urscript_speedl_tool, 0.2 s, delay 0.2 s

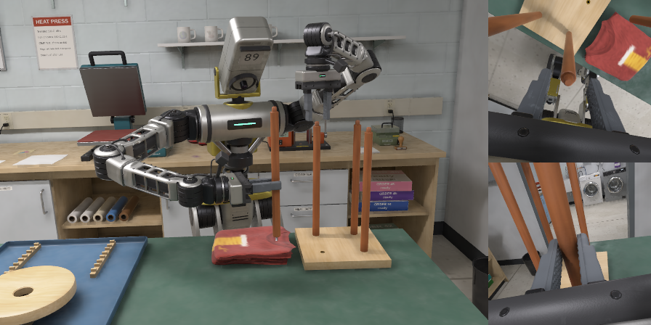R 66 327 1042, 98 0 20, 20 0 -98, 19. L 192 180 1174, 0 100 -1, -95 0 -32, 42. Base. Camera 553, -1 25 97, 100 3 0

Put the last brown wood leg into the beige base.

speedl(in_tool([-0.049, 0.001, 0.183, 0.00, 0.00, 0.00]), a=5) # right
rq_move(255) # right
speedl(in_tool([0.162, 0.106, -0.040, 0.00, 0.45, -1.31]), a=5) # left
rq_move(164) # left
set_base([0.000, 0.000, 0.00])
